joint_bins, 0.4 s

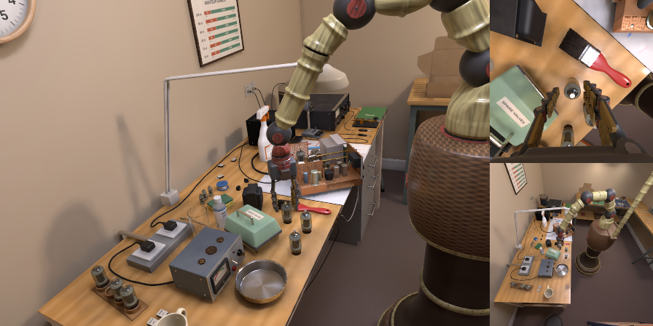R joints -13 29 54 68 0 28 -111, 592 126 77, 1 0 -100, -83 -56 -1, 54. Torso joints 350. Base. Camera 232 1076 764, 42 -79 -44, -91 -40 -14

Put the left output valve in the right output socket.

128 131 128 127 128 126 128 50 128 128 128 128
